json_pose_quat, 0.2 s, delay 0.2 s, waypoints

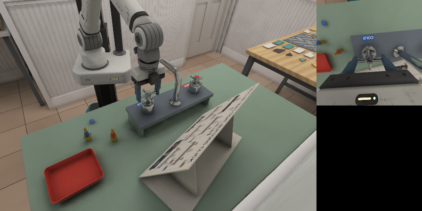R 577 269 980, 0 0 -100, -42 91 0, 71. Camera 1096 201 1414, -72 15 -68, 16 99 5
{"arm": {"position": [0.577, 0.269, 0.980], "rotation": [0.001, -0.215, 0.977, -0.001], "gripper": 0.071}}

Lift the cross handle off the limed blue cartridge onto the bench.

{"arm": {"position": [0.544, 0.254, 1.010], "rotation": [0.002, -0.214, 0.977, -0.003], "gripper": 0.068}}
